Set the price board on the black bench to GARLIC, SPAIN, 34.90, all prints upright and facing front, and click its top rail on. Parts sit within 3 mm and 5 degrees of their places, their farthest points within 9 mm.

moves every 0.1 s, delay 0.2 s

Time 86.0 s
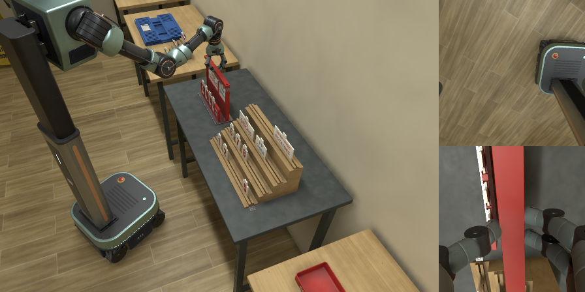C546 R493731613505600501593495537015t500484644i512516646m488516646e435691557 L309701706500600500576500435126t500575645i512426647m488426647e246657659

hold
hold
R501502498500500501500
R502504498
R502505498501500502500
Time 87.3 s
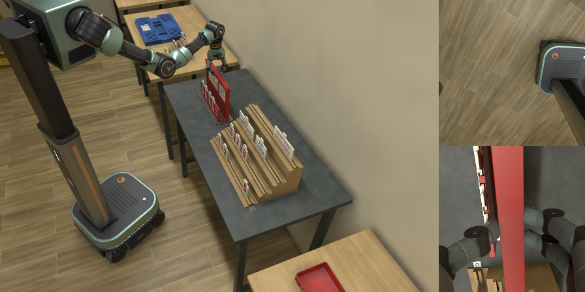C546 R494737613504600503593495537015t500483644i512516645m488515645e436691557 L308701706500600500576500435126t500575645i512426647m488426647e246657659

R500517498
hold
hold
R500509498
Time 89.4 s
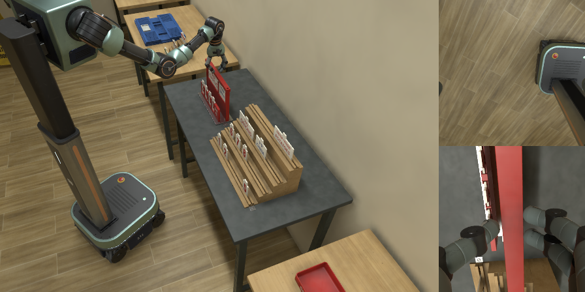C546 R492729612505600503593494537029t500476645i512523646m488522646e435692556 L309701706500600500576500435126t500575645i512426647m488426647e246657659

R458492482504500489500t500494501m500507500
R454495481504500488500i500503500
R461496484504501489500
R473497488503501492500
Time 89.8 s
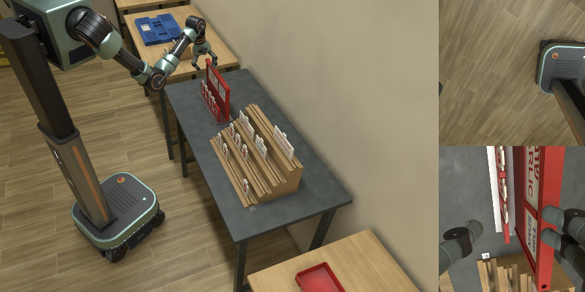C546 R476725606521597509590477536054t500463645i512535646m488535646e418706547 L309701706500600500576500435126t500575645i512426647m488426647e246657659

R485498493502500496500
R495500496
hold
hold
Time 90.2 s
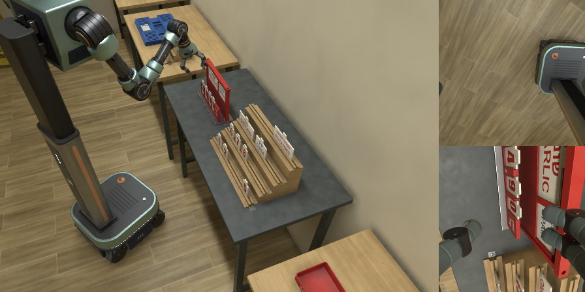C546 R468724603529595512589469535055t500463646i512536646m488536646e408711544 L308701706500600500576500435126t500575645i512426647m488426647e246657659

hold
hold
hold
R500499499
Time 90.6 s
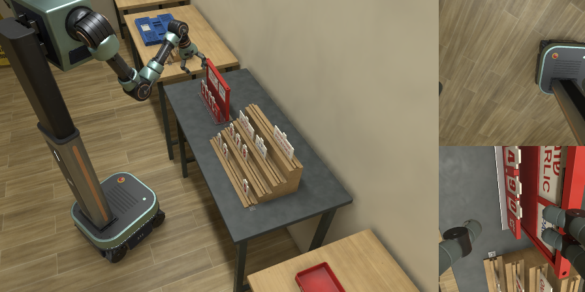C546 R468725603528595512589469535055t500463646i512536646m488536646e408711544 L309701706500600500576500435126t500575645i512426647m488426647e246657659

hold
hold
hold
hold
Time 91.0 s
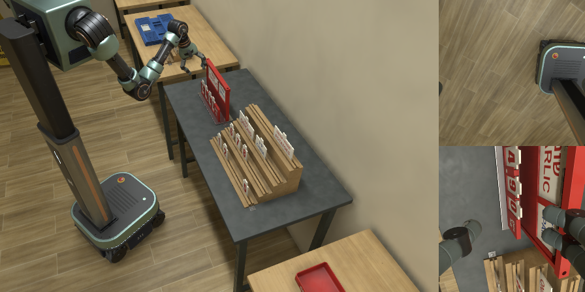C546 R468725603528595512589469535055t500463646i512536646m488536646e408711544 L309701706500600500576500435126t500575645i512426647m488426647e246657659

hold
hold
hold
hold
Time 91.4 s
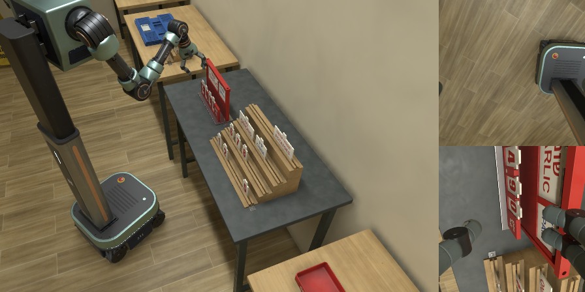C546 R468725603528595512589469535055t500463646i512536646m488536646e408711544 L309701706500600500576500435126t500575645i512426647m488426647e246657659

hold
hold
hold
hold
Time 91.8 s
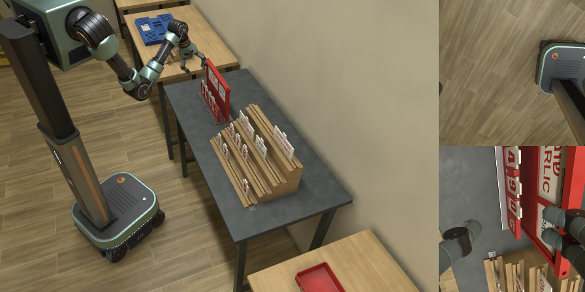C546 R468725603528595512589469535055t500463646i512536646m488536646e408711544 L309701706500600500576500435126t500575645i512426647m488426647e246657659

done
